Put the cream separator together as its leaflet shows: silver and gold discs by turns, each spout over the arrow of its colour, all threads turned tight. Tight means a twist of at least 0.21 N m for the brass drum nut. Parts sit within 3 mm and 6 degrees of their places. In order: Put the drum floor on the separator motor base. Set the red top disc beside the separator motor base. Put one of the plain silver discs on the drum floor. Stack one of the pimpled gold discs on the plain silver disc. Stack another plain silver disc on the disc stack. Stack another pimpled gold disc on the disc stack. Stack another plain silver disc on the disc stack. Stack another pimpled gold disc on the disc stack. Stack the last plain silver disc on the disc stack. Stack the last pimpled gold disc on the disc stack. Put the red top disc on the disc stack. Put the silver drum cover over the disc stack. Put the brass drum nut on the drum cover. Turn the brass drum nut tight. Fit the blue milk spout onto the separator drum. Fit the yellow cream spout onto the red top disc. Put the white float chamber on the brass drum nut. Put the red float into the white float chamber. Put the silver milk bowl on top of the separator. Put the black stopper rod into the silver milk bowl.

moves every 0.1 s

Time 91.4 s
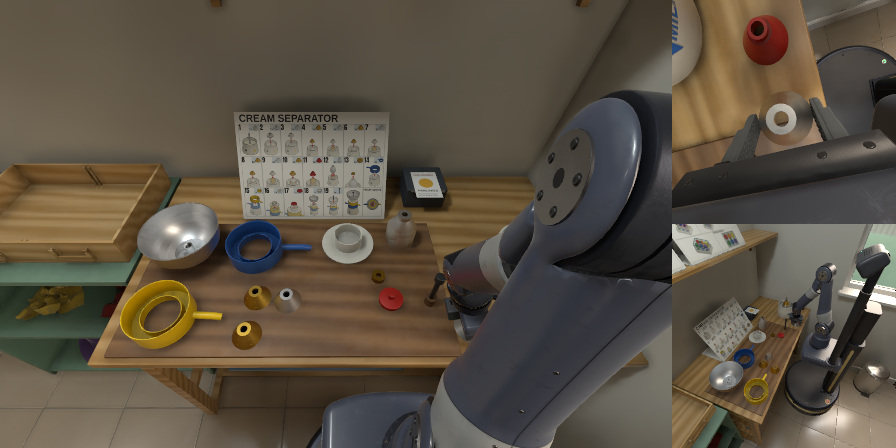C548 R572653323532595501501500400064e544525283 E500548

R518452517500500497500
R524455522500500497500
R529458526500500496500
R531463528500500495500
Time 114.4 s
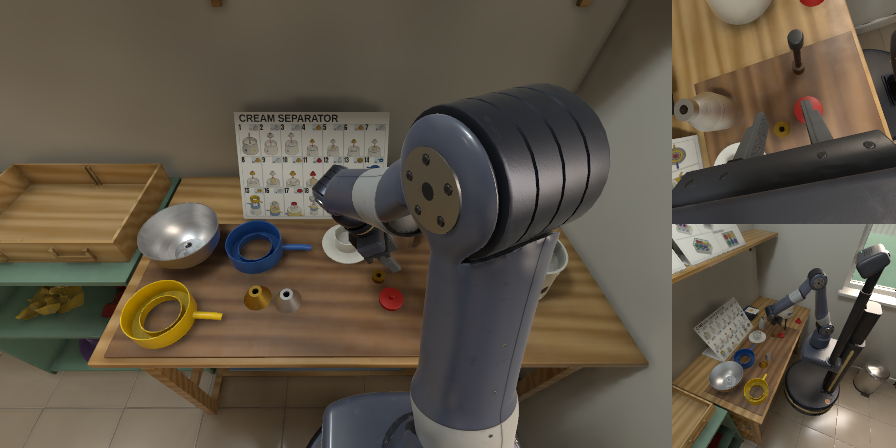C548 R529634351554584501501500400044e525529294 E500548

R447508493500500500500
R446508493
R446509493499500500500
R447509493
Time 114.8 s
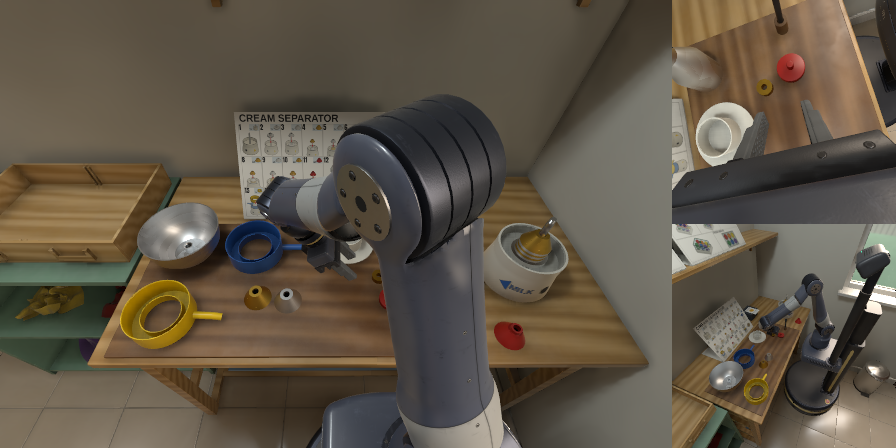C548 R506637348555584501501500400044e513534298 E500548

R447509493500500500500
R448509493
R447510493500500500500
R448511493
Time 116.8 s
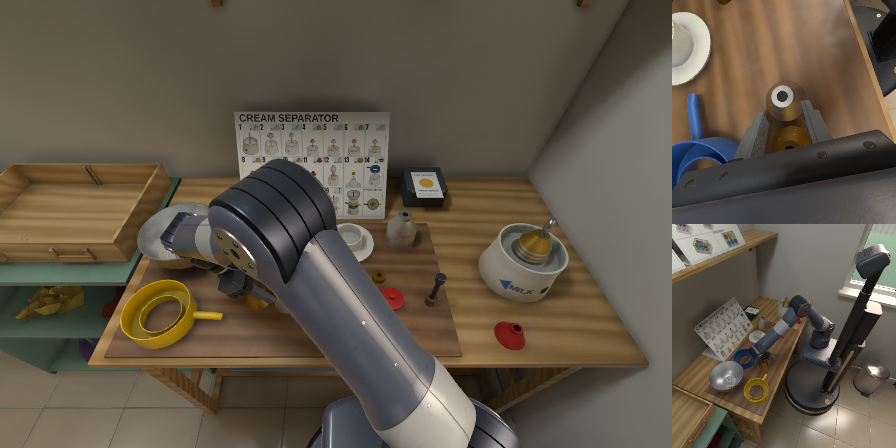C548 R466652343556583501501500400044e486552303 E500548

R501513499
R502519499
R503521498
R510514497
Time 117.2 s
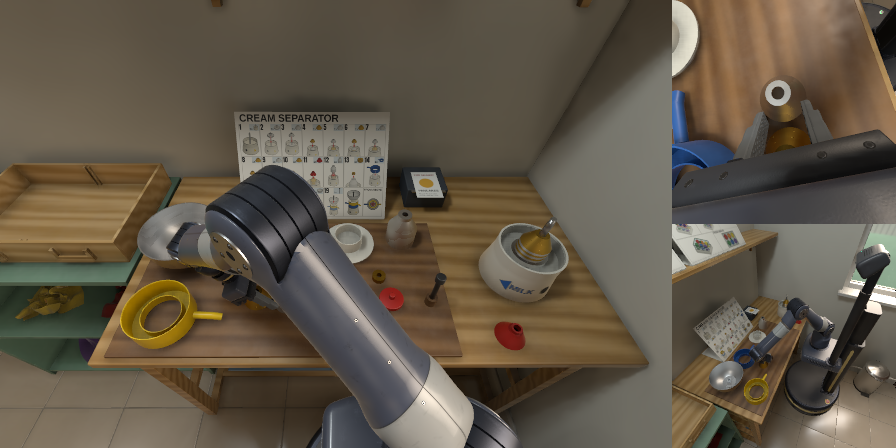C548 R466659342556583501501500400044e483555305 E500548

R518505494
R529500490
R537500486
R541499484
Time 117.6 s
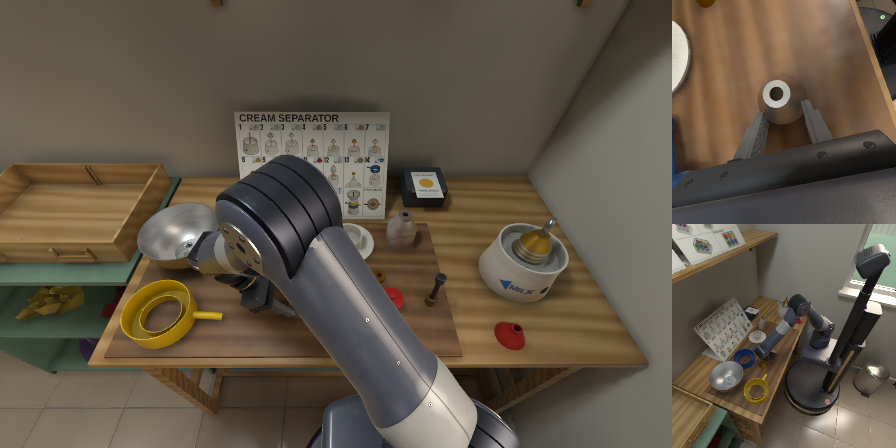C548 R477661339556583501502500400044e488550304 E500548

R541499483
R542499482
R540498483
R540498483
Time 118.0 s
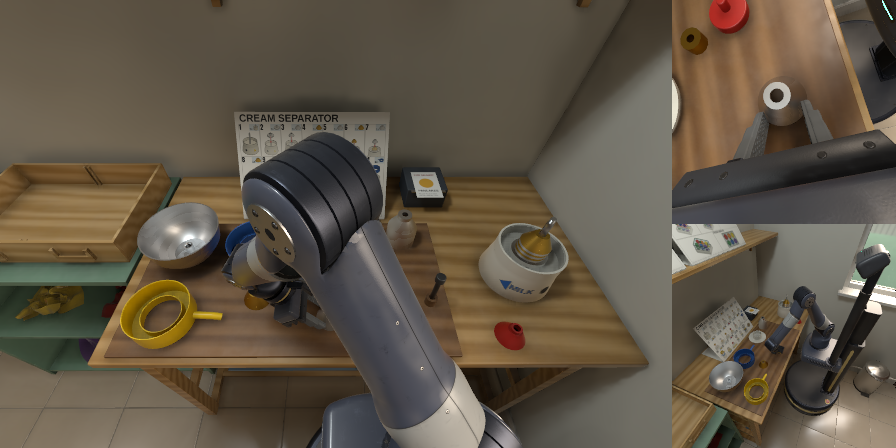C548 R495661331556583501502500400044e497542301 E500548

R540499484
R542499485
R543500486
R543499488
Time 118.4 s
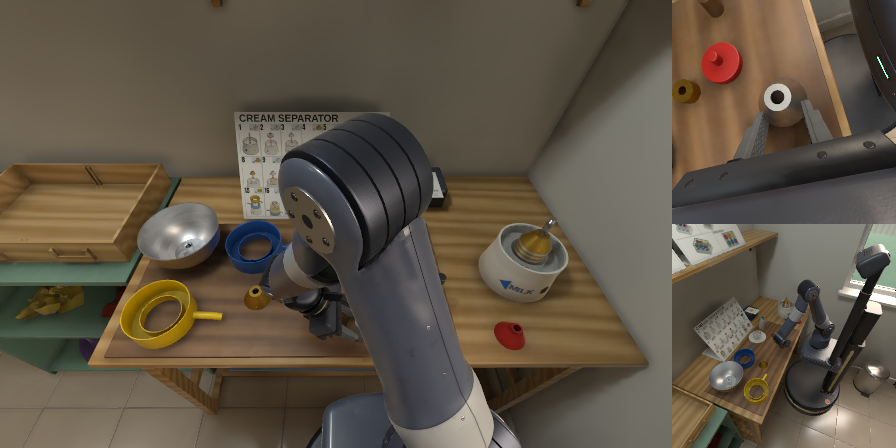C548 R513661325556583501502500400044e505537299 E500548

R543499489
R543499491
R544499493
R543499496
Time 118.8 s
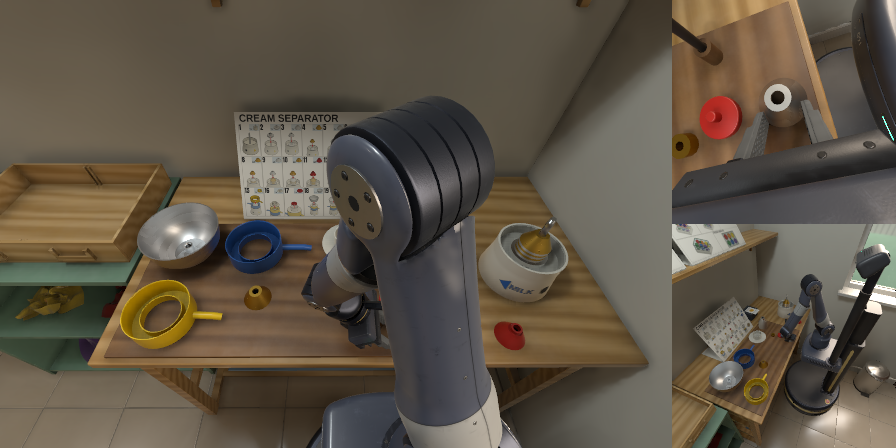C548 R531661321556583501502500400044e515533298 E500548

R544499497
R544499499
R543500500
R541500501
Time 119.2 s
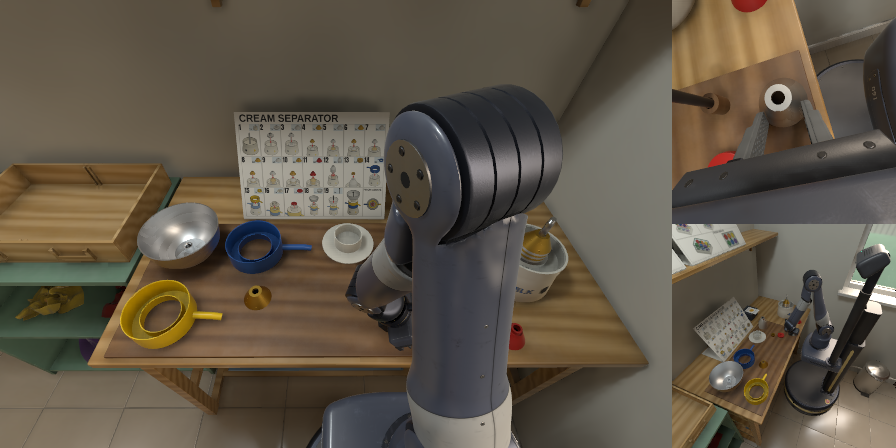C548 R550661321556583501502500400044e525532300 E500548

R537499501
R528499502500500500500
R520499502
R515500502
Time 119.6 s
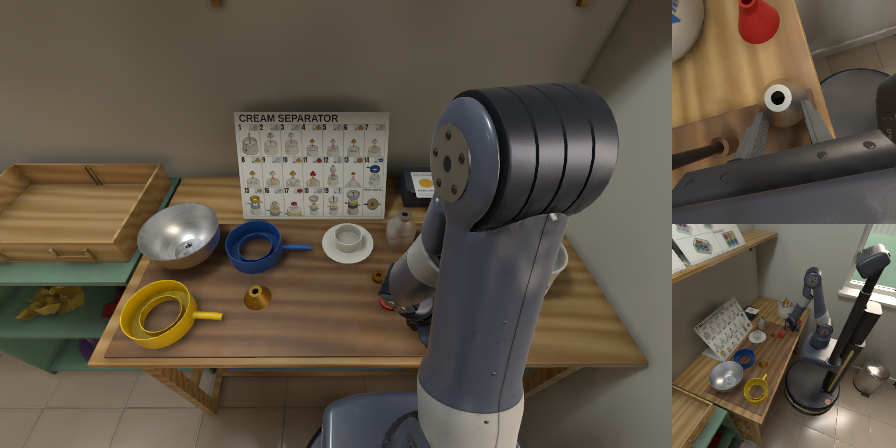C548 R562661321555583500501500400044e533531301 E500548

R513500501
R508500500
R503500500
hold
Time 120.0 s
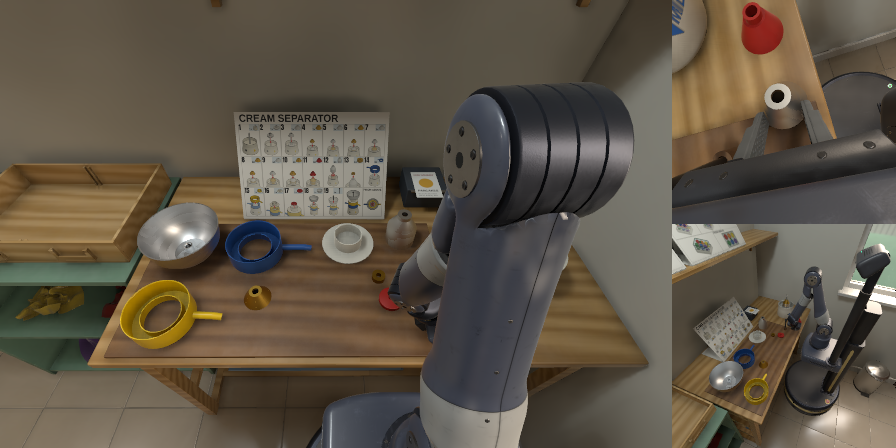C548 R565661322556583501501500400044e535531301 E500548

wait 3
R500500500
hold
R500500500
hold
R500500500
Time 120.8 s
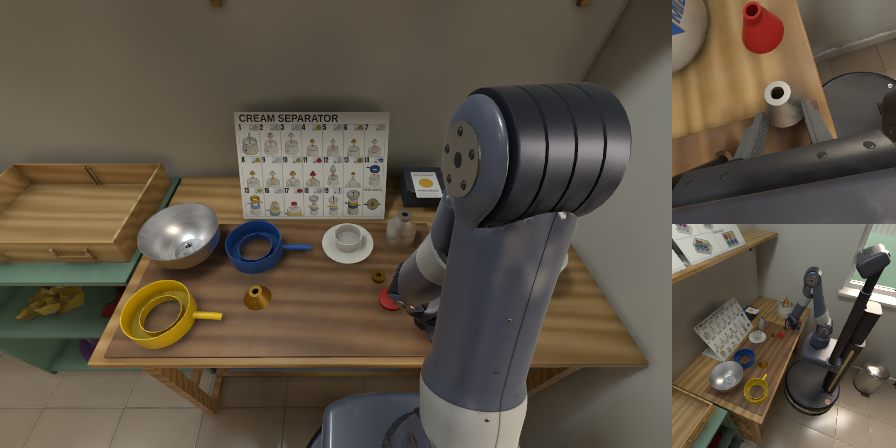C548 R565661322556583501501500400044e535531301 E500548

R501500500
R503500500
R506500500
hold
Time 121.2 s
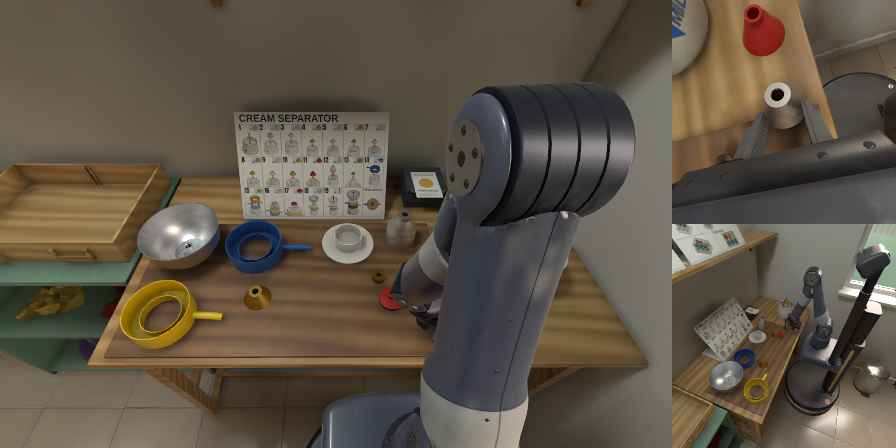C548 R567661322556583501501500400044e536531301 E500548

hold
hold
R501500499500500500530
hold
R500500500
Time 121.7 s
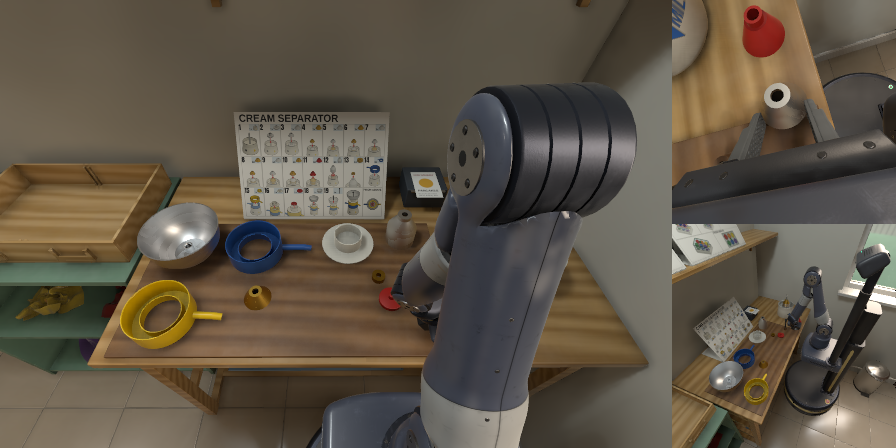C548 R567661322556583501501500400056e536531301 E500548

hold
hold
hold
R502500500500500502500
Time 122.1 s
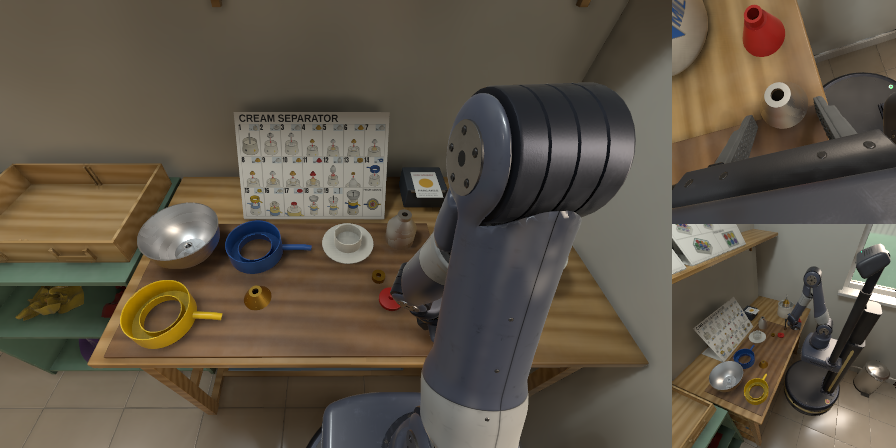C548 R567661322556583501501500400074e536531302 E500548

R504500500500500505500
R506501500500500509500
R508501500500501513500
R510502500500501514500
